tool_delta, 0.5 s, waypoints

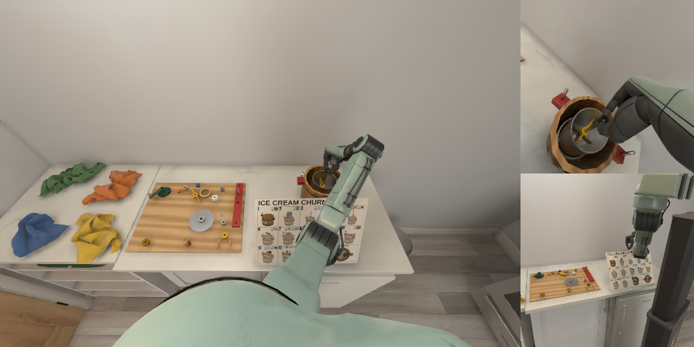R 303 650 600, 1 100 2, -17 -2 98, 6, tips 20 38 148, 22 72 150, 8 54 76, -13 52 67. Base. Head -25 49. Camera 872, 0 75 66, 100 0 0

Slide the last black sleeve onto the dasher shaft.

R499498553499514500494t501508498i501492498m500500500r500499501 B500500500 E500500
